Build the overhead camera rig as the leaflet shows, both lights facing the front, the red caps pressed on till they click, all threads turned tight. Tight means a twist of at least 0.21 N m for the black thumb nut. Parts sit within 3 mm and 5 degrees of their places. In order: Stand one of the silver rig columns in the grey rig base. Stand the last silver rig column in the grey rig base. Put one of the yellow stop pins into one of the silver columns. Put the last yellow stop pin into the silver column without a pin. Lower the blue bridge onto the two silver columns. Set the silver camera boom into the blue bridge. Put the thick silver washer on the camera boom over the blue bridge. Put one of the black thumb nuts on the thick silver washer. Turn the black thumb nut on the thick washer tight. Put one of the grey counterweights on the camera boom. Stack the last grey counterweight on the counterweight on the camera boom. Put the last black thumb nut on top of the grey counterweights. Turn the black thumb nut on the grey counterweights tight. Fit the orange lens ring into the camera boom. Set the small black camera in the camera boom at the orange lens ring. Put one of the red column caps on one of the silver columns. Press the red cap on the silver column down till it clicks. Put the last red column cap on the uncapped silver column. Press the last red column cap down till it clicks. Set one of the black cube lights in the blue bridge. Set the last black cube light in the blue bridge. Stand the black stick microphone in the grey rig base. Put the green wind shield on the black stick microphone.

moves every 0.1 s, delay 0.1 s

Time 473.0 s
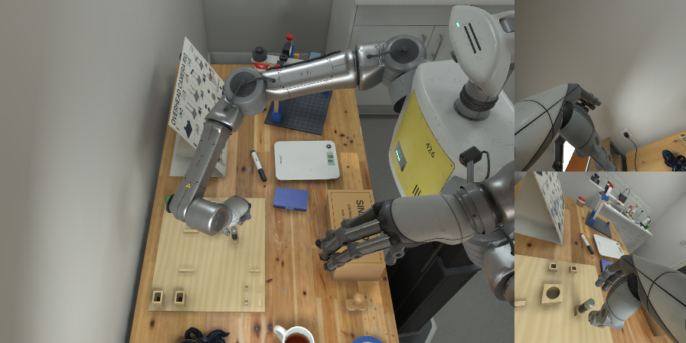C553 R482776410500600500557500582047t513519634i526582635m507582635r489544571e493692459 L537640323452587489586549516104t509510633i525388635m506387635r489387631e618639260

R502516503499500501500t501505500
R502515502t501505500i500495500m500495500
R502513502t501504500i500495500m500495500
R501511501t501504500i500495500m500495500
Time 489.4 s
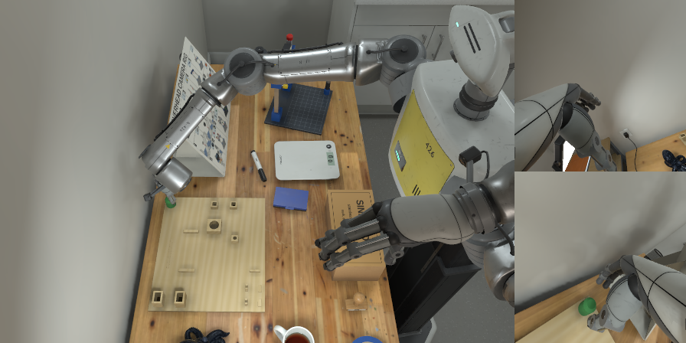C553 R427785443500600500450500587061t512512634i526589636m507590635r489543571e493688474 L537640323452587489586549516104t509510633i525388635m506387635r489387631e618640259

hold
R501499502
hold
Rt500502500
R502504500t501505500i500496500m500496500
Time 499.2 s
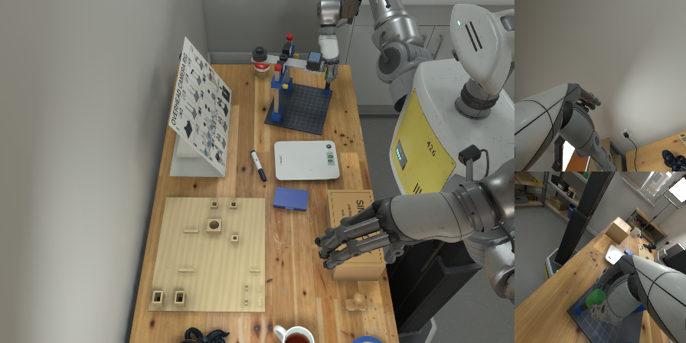C553 R567777573500600499504499400023t515530634i526568636m507569635r489546560e576654558 L537640324452587489586549516104t509510633i525388635m506387635r489387631e618640259

R501505499t500517495
R501504499t500517495
R502504499t499517495
R502504499t499517496
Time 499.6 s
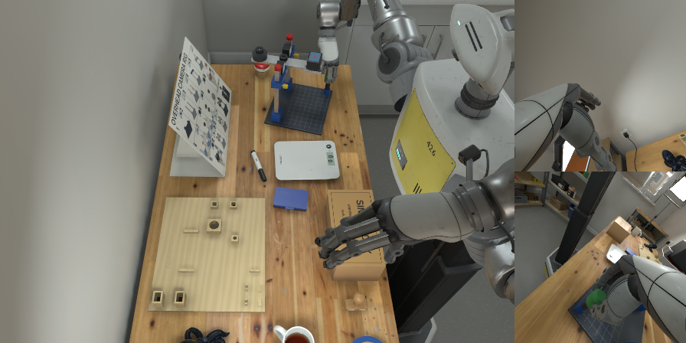C553 R567780573500600499504499400023t515530634i526568636m507569635r489546560e575656558 L537640324452587489586549516104t509510633i525388635m506387635r489387631e618640259

R501504499t499517496
R501504499t499517495
R501504499t500517495
R501503499t500517495
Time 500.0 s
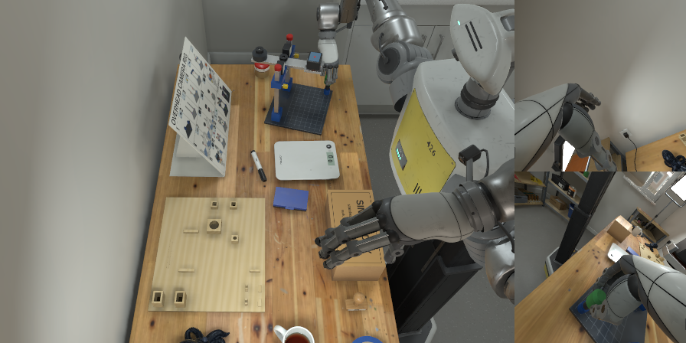C553 R567782573500600499504499400023t515530634i526568636m507569635r489546560e574658559 L537640324452587489586549516104t509510633i525388635m506387635r489387631e618640259

Rt499517495
R501499500t499517495
R501499500t499517495
Rt499517495
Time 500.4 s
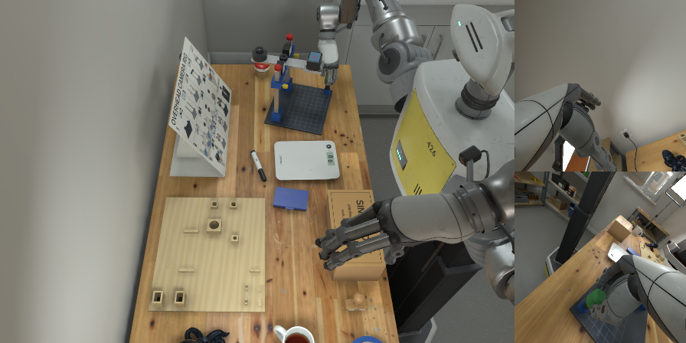C553 R567782573500600500504500400023t515530634i526568636m507569635r489546560e574658559 L537640323452587489586549516104t509510633i525388635m506387635r489387631e618640259

Rt499517495
Rt499517495
Rt499517495
Rt499514496i498491497m500495498
Rt500505499i499497499m500498499
Rt500499500i500501500m500501500
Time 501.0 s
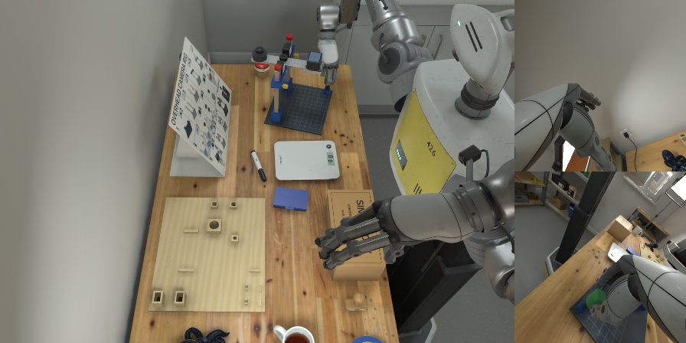C553 R567782573500600500504500400023t515529634i526568636m507569635r489546560e574658559 L537640324452587489586549516104t509510633i525388635m506387635r489387631e618640259

hold
Ri500501500m500501500
Rt500499500i500501500m500501500
Rt500498500i500503500m500503500
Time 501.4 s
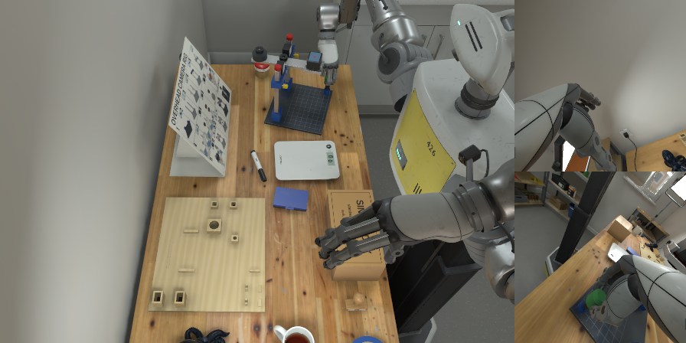C553 R567782573500600499504499400027t515528634i527570636m507571635r489546560e574658559 L537640324452587489586549516104t509510633i525388635m506387635r489387631e618640259

Rt499494500i499508500m500507500r500499503
Rt499494500i499509499m500507500r500498506
Rt499496500i499506499r500497507
Rt500499500r500498507
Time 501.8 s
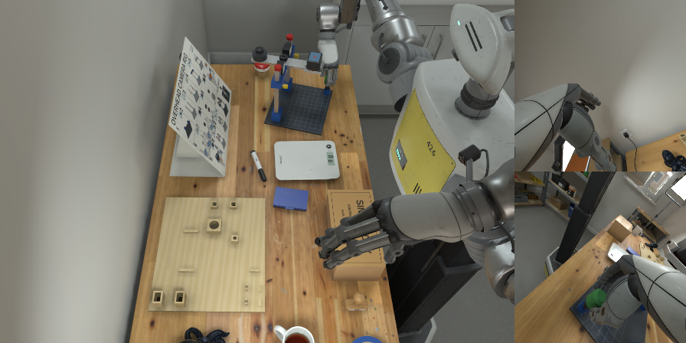C553 R567782573500600499504499400038t514523634i526577636m507577635r489545563e574658559 L537640324452587489586549516104t509510633i525388635m506387635r489387631e618640259

Rt500501500r500499505
R502498499
R502489500r500500502
R501479501
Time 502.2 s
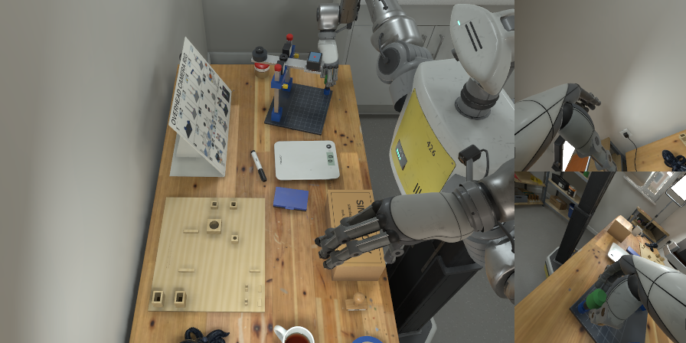C553 R567782573500600499504499400040t514522634i525579635m507579635r489543570e574658559 L537640324452587489586549516104t509510633i525388635m506387635r489387631e618640259

R497471505500495500500
R493467512500490500500
R488465517500485500500i500499500
R484466520499483500500
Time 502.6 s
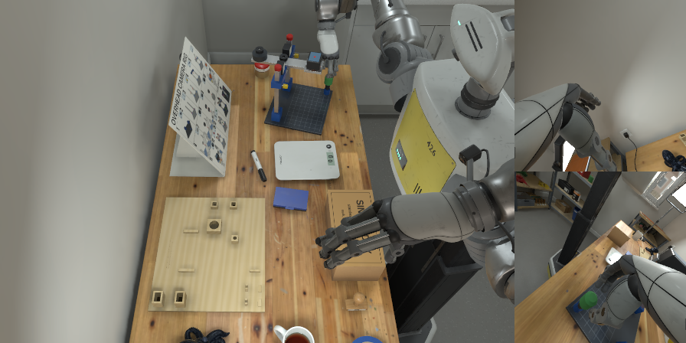C553 R565771576500600500511500401040t514523634i525579635m507579635r489543571e578651558 L537640324452587489586549516104t509510633i525388635m506387635r489387631e618640259

R482466519500482500500
R481466516500482500500
R480464512500481500500
R479464509500481500500
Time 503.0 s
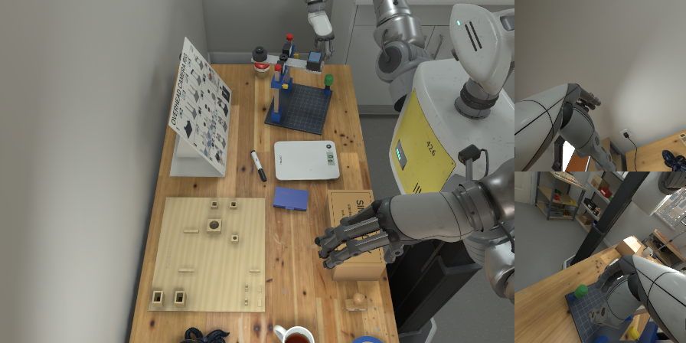C553 R558757584500600500536500407040t514523634i525578635m507579635r489543571e579647557 L537640324452587488586549516104t509510633i525388635m506387635r489387631e618640259

R478464504500481499500
R476465500500482499500
R475466494500482500500
R476467488500481500500
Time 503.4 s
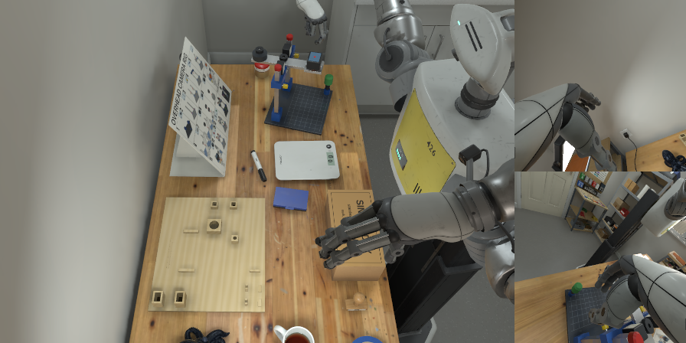C553 R548742586500600500560500420040t514523634i525578635m507579635r489543571e579645556 L537640324452587488586549516104t509510633i525388635m506387635r489387631e618640259

R479472479500481500500
R482477471500482500500
R488485463500482500500
R495494459499482499500
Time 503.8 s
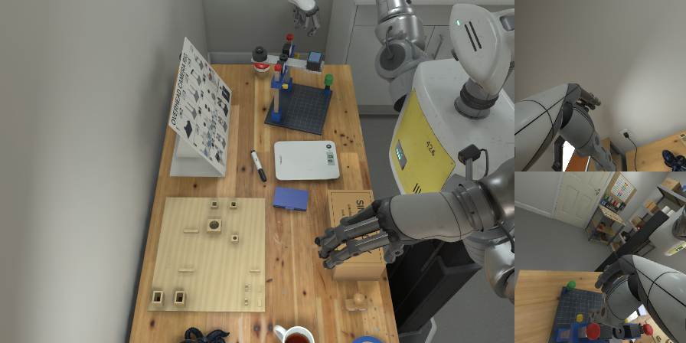C553 R538730578499600500580501440040t514523634i525578635m507579635r489543571e581641555 L537640324452587488586549516104t509510633i525388635m506387635r489387631e618640259

R503503458499482499500
R508509460499482500500
R510510468499485500500
R509509477499490500500
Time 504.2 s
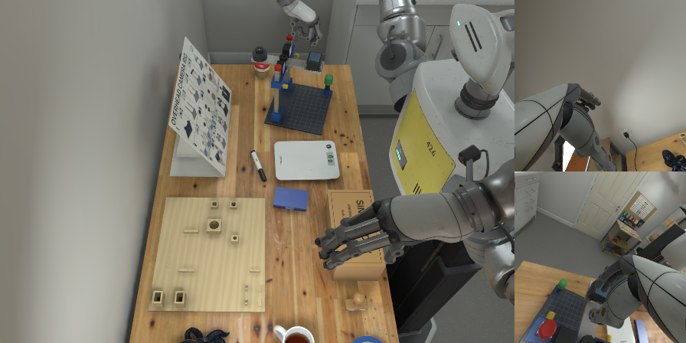C553 R538731561500600501593501464040t514523634i525578635m507579635r489543571e583638554 L537640324452587488586549516104t509510633i525388635m506387635r489387631e618640259

R506505487499494500500
hold
hold
R501500500
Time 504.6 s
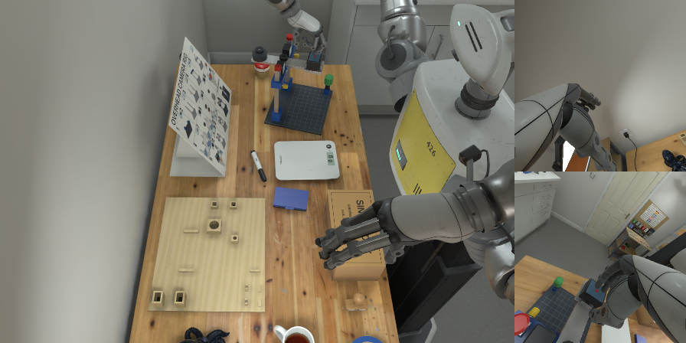C553 R541733555499600500597501474040t514523634i525578635m507579635r489543571e584637553 L537640324452587489586549516104t509510633i525388635m506387635r489387631e618640259

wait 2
R502499499
hold
R502499500
R502499500
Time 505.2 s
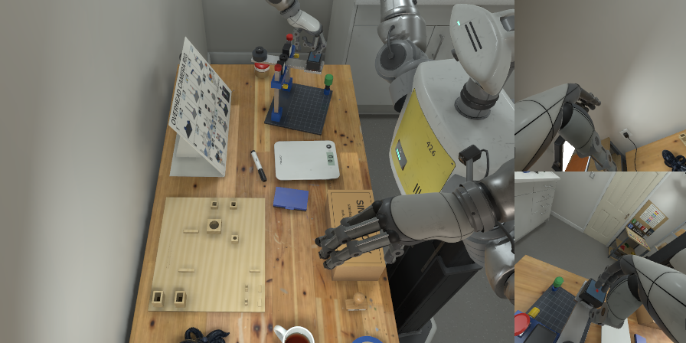C553 R541734555500600500596500474040t514523634i525578635m507579635r489543571e584637553 L537640324452587489586549516104t509510633i525388635m506387635r489387631e618640259

hold
hold
R500504498
R500508497
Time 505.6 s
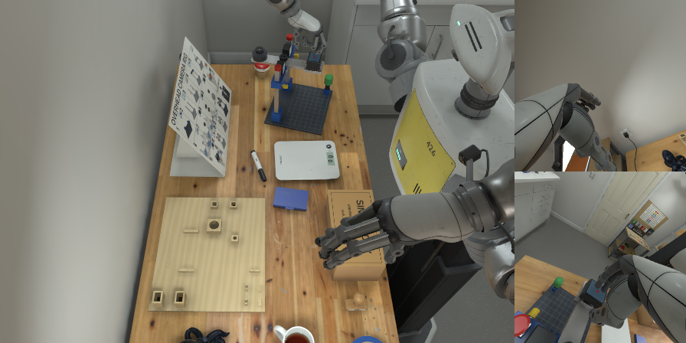C553 R541734555500600500596500474040t514523634i525578635m507579635r489543571e584637553 L537640324452587489586549516104t509510633i525388635m506387635r489387631e618640259

R502508498
R504505499
R505503498
R505503498
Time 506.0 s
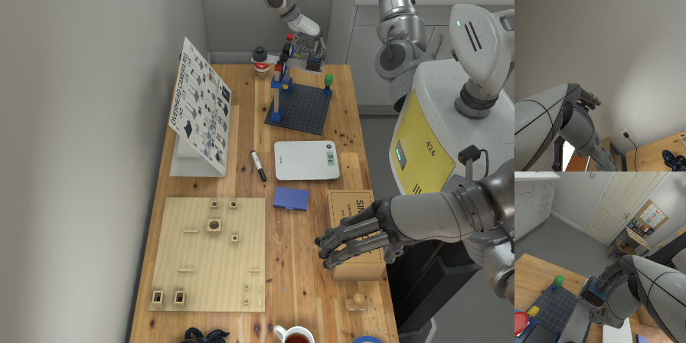C553 R541737555500600500596500474040t514523634i525578635m507579635r489543571e583638554 L537640324452587489586549516104t509510633i525388635m506387635r489387631e618640259

R505503498
R505503498i500501500
R505503498
R504503499i500501501
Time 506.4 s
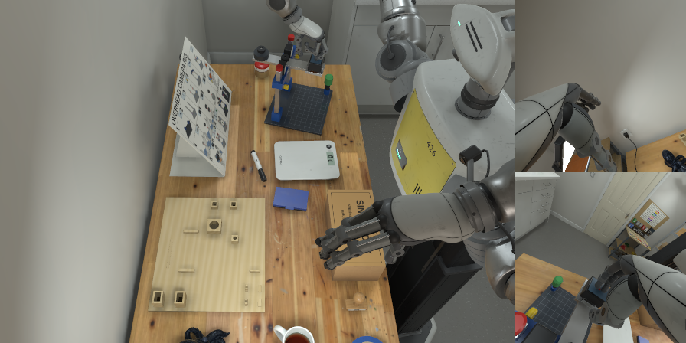C553 R543738554500600500596500474039t514523634i525578635m507579635r489543571e583638554 L537640324452587489586549516104t509510633i525388635m506387635r489387631e618640259

R503502499
Rm500500501
Ri501502501
R501500500
R501499500i501503500
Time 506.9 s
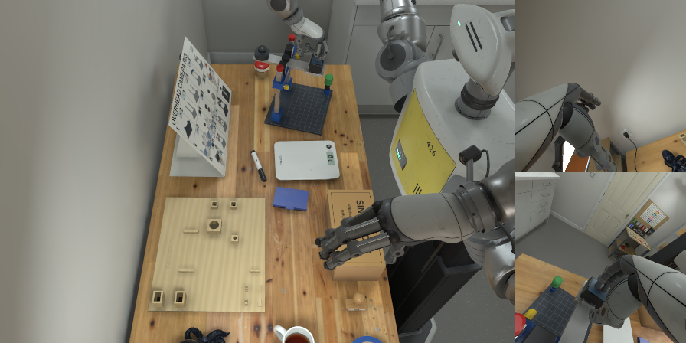C553 R543739554500600500596500474039t514523634i526577636m507579636r489543571e583638554 L537640324452587489586549516104t509510633i525388635m506387635r489387631e618640259

R501499500i500503500
R501498500i500503500
Rm500500499
R501497499i499500500
hold
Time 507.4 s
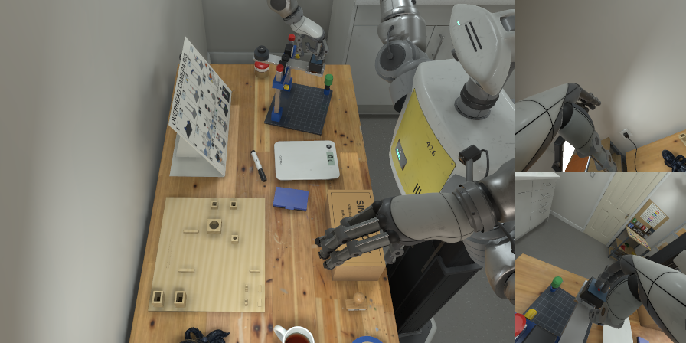C553 R543738554500600499596500474040t514523634i526580636m507578635r489543571e584638553 L537640324452587489586549516104t509510633i525388635m506387635r489387631e618640259

R502497499
Ri500499500m500500501
R501498500
R501497500
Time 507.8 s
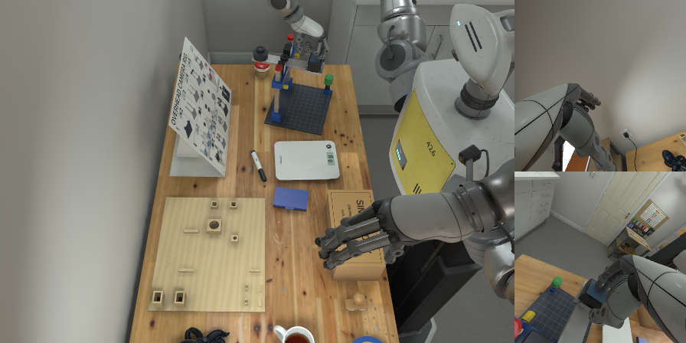C553 R544738554500600500596500474040t514523634i525579636m507578635r489543571e584637553 L537640324452587489586549516104t509510633i525388635m506387635r489387631e618640259

R501496499
R501495499
R501491499
R502488499
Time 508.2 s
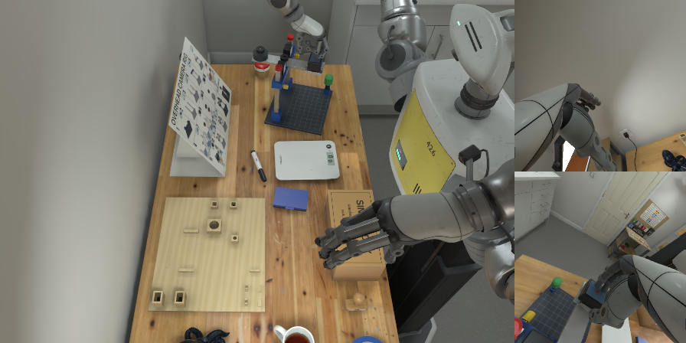C553 R543736554500600500596500474040t514523634i525579636m507578636r489543571e585637553 L537640324452587489586549516104t509510633i525388635m506387635r489387631e618640259

R502491499
hold
hold
hold
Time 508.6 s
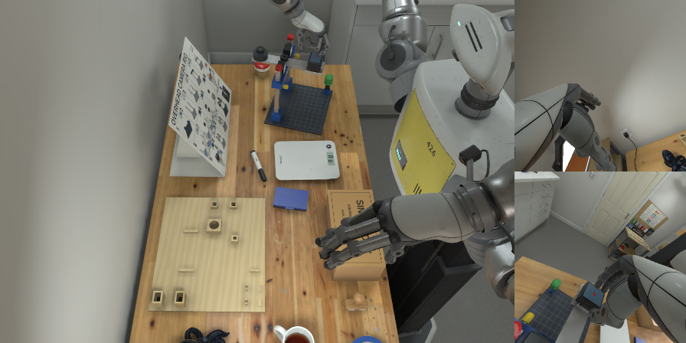C553 R544733554500600500596500474040t514523634i525579636m507578636r489543571e586635553 L537640324452587489586549516104t509510633i525388635m506387635r489387631e618640259

R501488500t500497500i500503500m500503500
R501476499t499494500i500506500m500507500
R500469495500498500500t499491500i500510500m500510500
R499469489500495500500t498489500i500511500m500511500
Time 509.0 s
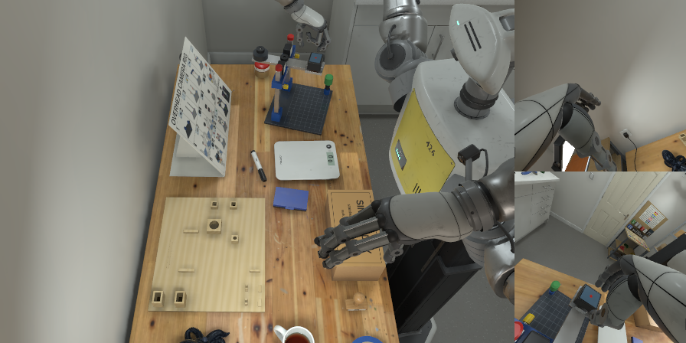C553 R543727554500600500597500474048t513519634i525583636m507583636r489543571e588634552 L537640324452587489586549516104t509510633i525388635m506387635r489387631e618640259

R494475478500489500500t498489500i500511500m500511500
R489483467500484500500t498489500i500511500m500511500
R487488461500481499500t498489500i500511500m500511500e488511506
R487490460500481499500t499491500i500508500m500509500
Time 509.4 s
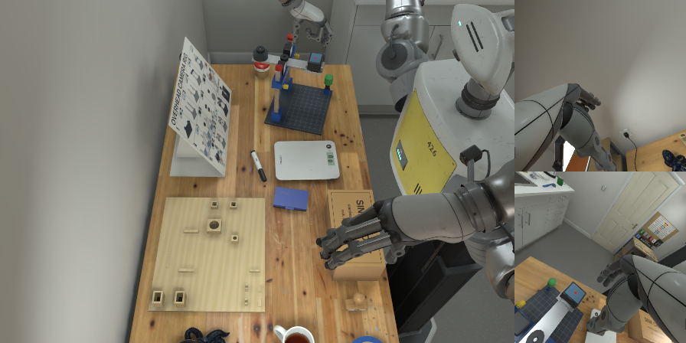C553 R540718543499600500600501492075t511506634i525597636m507597636r489543571e589632551 L537640323452587488586549516104t509510633i525388635m506387635r489387631e618640259

R487490460500481500500
R488491460500481500500
R488491460500481500500
R487492460499481500500
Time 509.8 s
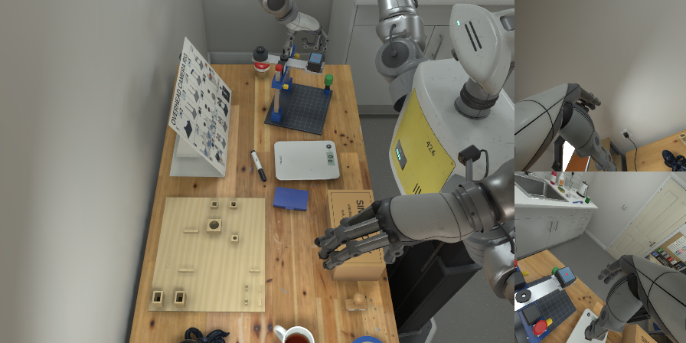C553 R534714526500600501598500521089t510498634i525603636m507604636r489543571e581638553 L537640324452587489586549516104t509510633i525388635m506387635r489387631e617640259

R487492459499481499500
R487493461500482499500
R490495468500485500500e463512494
R493496475499489500500e471501491
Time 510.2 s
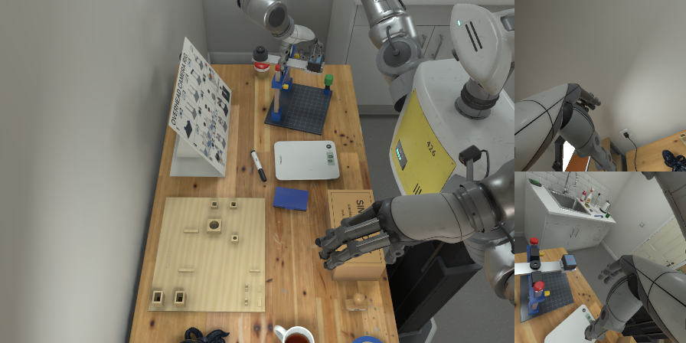C553 R528711510500600501589500546089t510498634i525603636m507604636r489543571e564647554 L537640324452587488586549516104t509510633i525388635m506387635r489387631e617640259

R495495478499490500500e475497491
R496496479500490500500e474498490
R495498479500490500500e474499490
R494498481500491500500e476500490
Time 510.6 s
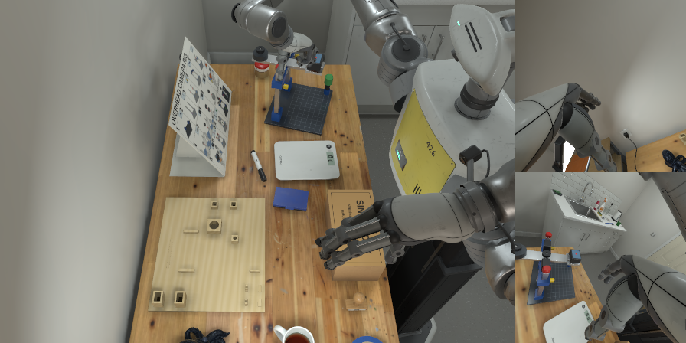C553 R525709500500600501580500559089t510498634i525603636m507604636r489543571e553647550 L537640324452587488586549516104t509510633i525388635m506387635r489387631e618640259

R497499488e485500493
hold
R502500501499500500500
hold
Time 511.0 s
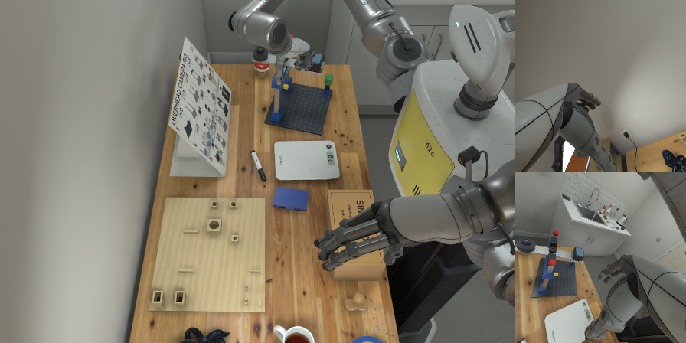C553 R523709496500600501577499564089t510498634i525603636m507604636r489543571e547647547 L537640323452587489586549516104t509510633i525388635m506387635r489387631e618640259

hold
R501499500
hold
R500499499
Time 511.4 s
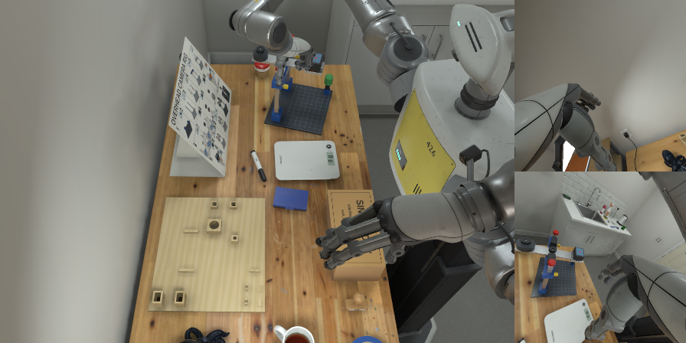C553 R524709497500600500577500564089t510498634i525603636m507604636r489543571e547647547 L537640324452587489586549516104t509510633i525388635m506387635r489387631e618640259

hold
hold
hold
hold
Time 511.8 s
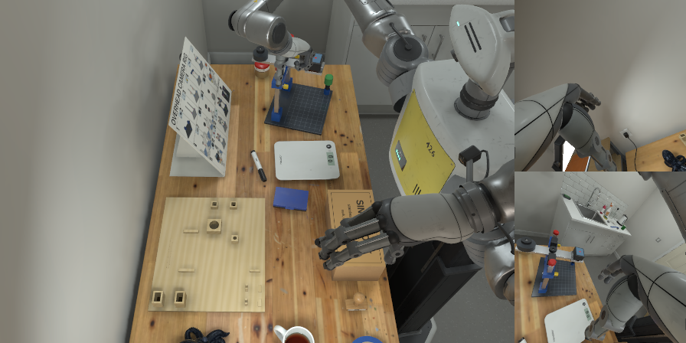C553 R523709496500600500577500564089t510498634i525603636m507604636r489543571e547647547 L537640323452587489586549516104t509510633i525388635m506387635r489387631e618640259

hold
hold
hold
hold
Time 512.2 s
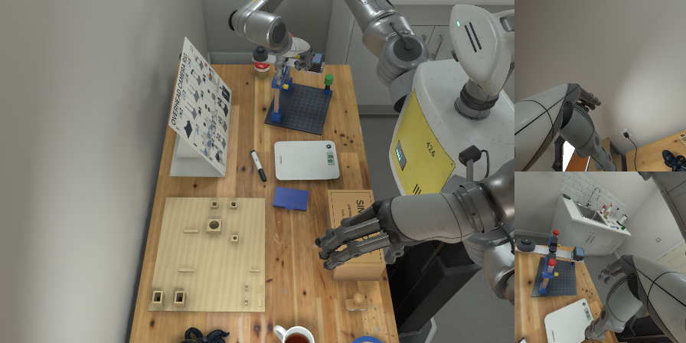C553 R523709496500600500577500564089t510498634i525603636m507604636r489543571e547647547 L537640323452587489586549516104t509510633i525388635m506387635r489387631e618640259

hold
hold
hold
hold
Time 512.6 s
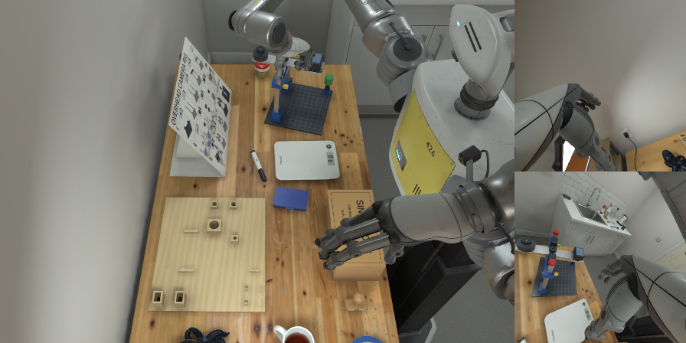C553 R523709496500600500577500564089t510498634i525603636m507604636r489543571e547647547 L537640323452587489586549516104t509510633i525388635m506387635r489387631e618640259

done
